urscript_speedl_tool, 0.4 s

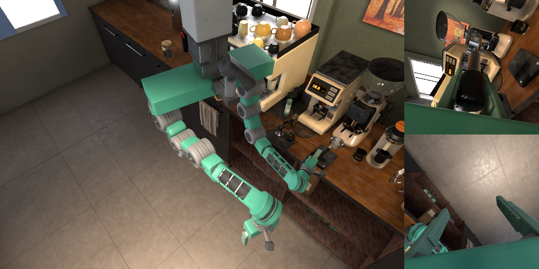R 145 993 325, 0 100 0, -91 0 -42, 104. L 569 1183 822, 66 -1 75, 1 100 0, 36. Base. Camera 1360, -5 77 64, 100 7 0

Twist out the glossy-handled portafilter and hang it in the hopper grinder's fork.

speedl(in_tool([0.000, 0.000, 0.000, 0.00, 0.00, 0.00]), a=5) # right
rq_move(0) # right
speedl(in_tool([0.012, 0.130, 0.173, -0.06, -0.13, 0.00]), a=5) # left
rq_move(189) # left
set_base([0.001, 0.000, 0.000])
